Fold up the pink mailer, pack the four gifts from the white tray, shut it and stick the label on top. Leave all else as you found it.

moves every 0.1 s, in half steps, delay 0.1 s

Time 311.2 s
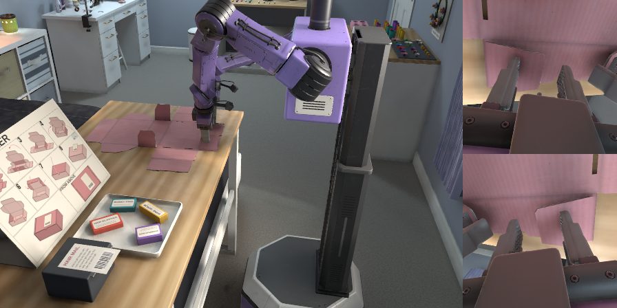C529 R480676625496594466510534594050e546622697 L477676598503594533510467594050e489557534

R507404558526500498500e495450518 L495404438476500503500
R509422564531500496500 L494422435469500504500
R507448551527500496500 L495450450473500504500
L496472469
hold
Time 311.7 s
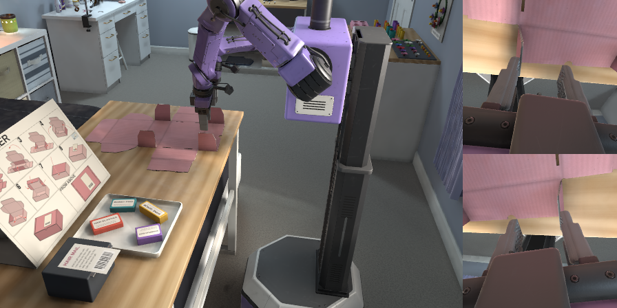C529 R481661635497598481510519598050e546613701 L476661587501598519510481598050e497543527

R500498504
hold
hold
R521502473502478501497 L483502486500506500500
R543504446505456503485 L465504472501514503500
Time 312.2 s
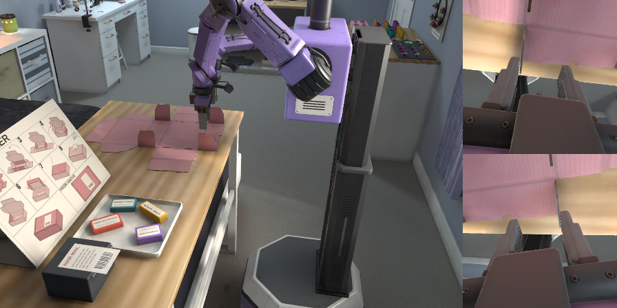C529 R481660636498598483510517598050e546612701 L476660586501599517510483598050e499542528

R560506421506438506500e475520482 L449504459504536509500
R565506408506430506487e468528476 L443504454508558515506
R562508402506426506500e455532465 L441504450512578520500
R552506399507426504488e439532454 L441506453513586523517
R535506392509426505500e420532437 L439506454512590524500
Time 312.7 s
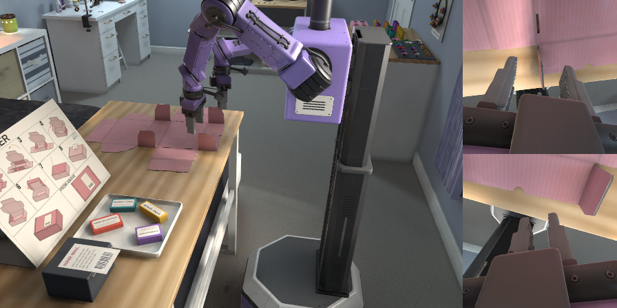C529 R492661622501599486470513595011e541615698 L467660579500598521540481590067e494546518

R519504388508426506490e412530423 L439510454512590524511
R505504385508426506500e407528411 L440518456512590524500
R494502384506426506500e410524402 L441528462514590525512
R489502385506426506500e414518395 L446540473514590525500
R486506386506426506500e423516390 L451552485514590525504
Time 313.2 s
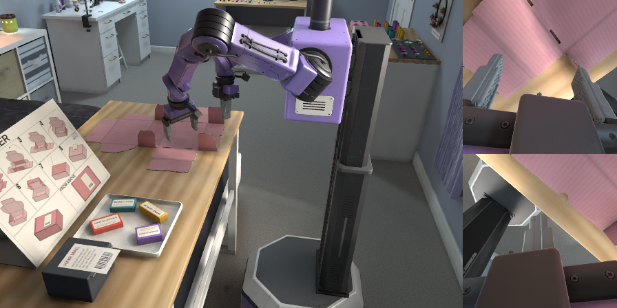C529 R495662601503600493429507570000e525621684 L456663571499596529586485550090e488558498

R487522393506424506500e440526391 L461560497514590525500
R486542404506426506500e463540396 L469566506512586524500
R488570430506426506500e491558416 L473570513509568521500
R490586456506430506500e514566440 L478568515506546514500
R495574479504448505500 L484550512504526509500
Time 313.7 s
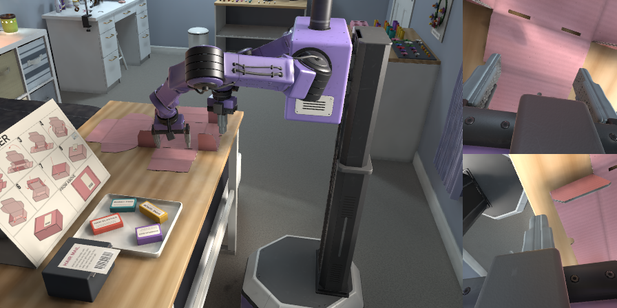C529 R492668582502600498404502529000e514626664 L449675571503593536600498497094e484576491

R498546495503468504500
R500520500
hold
L500500500
hold
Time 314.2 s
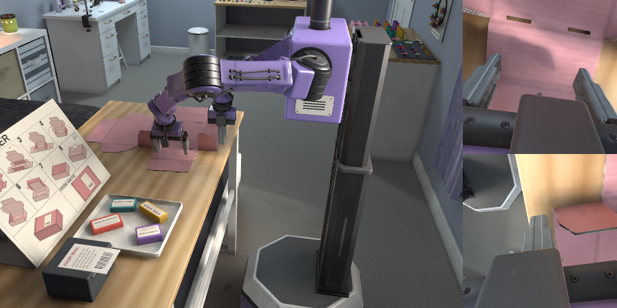C529 R492676581500600500401500511000e517633660 L447680572504593537599501489094e482582492

L499504502
R495500502 L499516502
R487500502 L501530503501498498500
R483500502 L502540501
R478500502 L500540500
R476496503 L500530500
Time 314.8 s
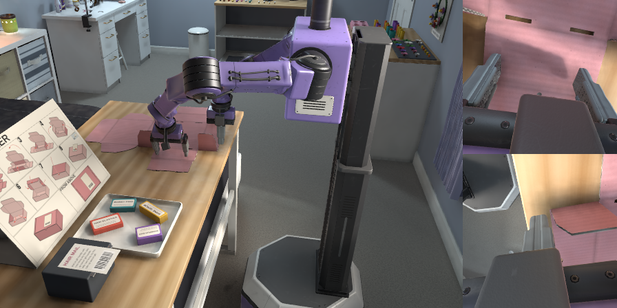C529 R490676581500600500401500511000e517632660 L447683572504593537599500489094e482584493

R473492504e496498495
R470486505 L500526500498500499500
R469480504
R460474506
R455472508
